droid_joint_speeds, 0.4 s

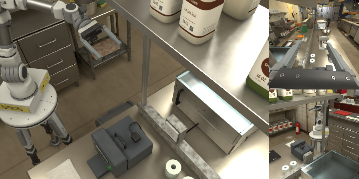R joints 81 -15 76 100 108 -33 98, 562 -105 1445, 75 -65 -12, -66 -74 -14, 80. Torso joints 311. Camera 748 -754 2051, -9 62 -78, 99 14 0

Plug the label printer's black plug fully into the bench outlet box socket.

[-0.31, 0.42, -0.35, 0.00, -1.13, 0.60, -0.56, 0.00, -0.001]
